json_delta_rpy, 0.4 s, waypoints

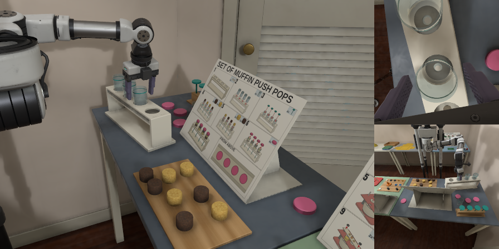R 616 345 155, -2 22 -98, 99 12 1, 75. Base. Camera 268 -636 550, 43 78 -45, 88 -48 0

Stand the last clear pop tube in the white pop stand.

{"arm": {"position": {"x": -0.1, "y": -0.1, "z": 79.4}, "rotation": {"roll": -0.1, "pitch": 0.0, "yaw": 0.0}}, "base": {"forward": -0.1, "left": 0.2, "turn_left": 0.0}}
